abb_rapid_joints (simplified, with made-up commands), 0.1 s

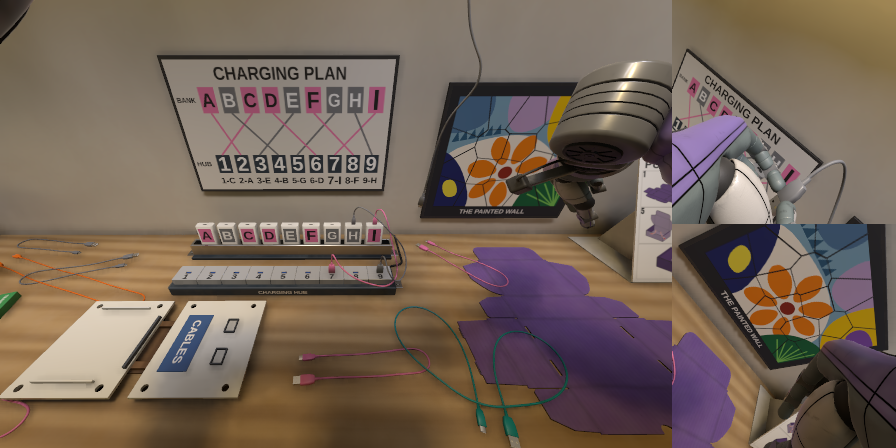R joints 156 61 -113 114 52 -99 49, 530 -388 251, -8 -60 -79, 96 -26 11, 13, tips 15 27 125, 15 66 125, 6 43 75, -10 40 66. L joints 158 5 -75 85 55 -94 147, 559 -122 531, 67 -61 -42, -67 -74 0, 4, tips 19 -33 106, 18 -59 107, 6 -45 63, -10 -43 56. Torso joints 341. Base. Head 0 33. Camera 200 -1 442, 84 0 -54, 0 -100 0
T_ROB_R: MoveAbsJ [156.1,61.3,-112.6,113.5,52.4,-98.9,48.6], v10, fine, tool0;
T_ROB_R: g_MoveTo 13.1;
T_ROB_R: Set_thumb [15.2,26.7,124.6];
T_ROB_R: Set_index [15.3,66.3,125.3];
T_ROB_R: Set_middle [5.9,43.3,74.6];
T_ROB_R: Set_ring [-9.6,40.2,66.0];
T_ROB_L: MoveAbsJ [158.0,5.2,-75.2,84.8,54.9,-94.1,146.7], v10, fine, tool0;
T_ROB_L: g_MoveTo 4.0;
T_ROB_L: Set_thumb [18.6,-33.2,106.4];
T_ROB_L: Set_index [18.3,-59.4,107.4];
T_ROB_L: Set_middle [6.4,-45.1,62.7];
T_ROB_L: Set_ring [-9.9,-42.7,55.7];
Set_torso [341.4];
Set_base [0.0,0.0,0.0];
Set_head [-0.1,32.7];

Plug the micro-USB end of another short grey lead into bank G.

T_ROB_R: MoveAbsJ [156.1,61.2,-112.6,113.5,52.4,-99.0,48.7], v150, fine, tool0;
T_ROB_R: g_MoveTo 13.5;
T_ROB_R: Set_thumb [15.5,27.3,124.7];
T_ROB_R: Set_index [14.3,67.3,125.1];
T_ROB_R: Set_middle [5.8,43.1,74.5];
T_ROB_R: Set_ring [-9.6,40.2,65.9];
T_ROB_L: MoveAbsJ [158.0,5.4,-75.2,85.0,54.9,-94.0,146.7], v150, fine, tool0;
T_ROB_L: g_MoveTo 0.0;
T_ROB_L: Set_thumb [19.7,-41.5,103.0];
T_ROB_L: Set_index [20.2,-51.0,103.2];
T_ROB_L: Set_middle [6.4,-44.7,62.8];
T_ROB_L: Set_ring [-9.9,-42.7,55.6];
Set_base [4.4,23.9,0.0];
